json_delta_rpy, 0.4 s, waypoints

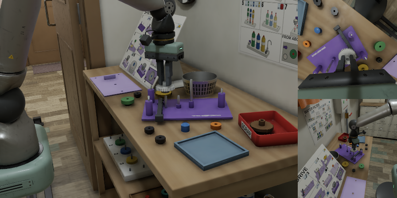R 510 -41 902, 0 0 -100, -60 80 0, 15. Base. Camera 128 -935 1214, 32 88 -35, 93 -36 -5

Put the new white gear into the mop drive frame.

{"arm": {"position": {"x": 0.1, "y": -0.3, "z": -4.8}, "grip": 0.00}, "base": {"forward": 0.0, "left": 0.2, "turn_left": 0.0}}
